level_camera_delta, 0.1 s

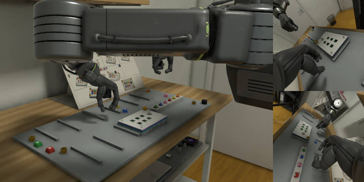R 104 222 929, 0 100 0, -85 0 -53, 11, tips 15 23 90, 14 56 91, 6 36 62, -8 34 55, -18 33 50. L -84 291 749, 0 100 1, -78 1 -62, 21, tips 13 -22 104, 20 -57 106, 5 -56 105, -9 -34 55, -18 -33 50. Base. Camera 361, 1 30 95, 100 -3 0

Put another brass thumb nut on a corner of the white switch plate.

R500500500t500500500i500501500m500500500l500500500 L443501464499481501499t501500500i500499500m500500500r500500499l500500500 B500500500
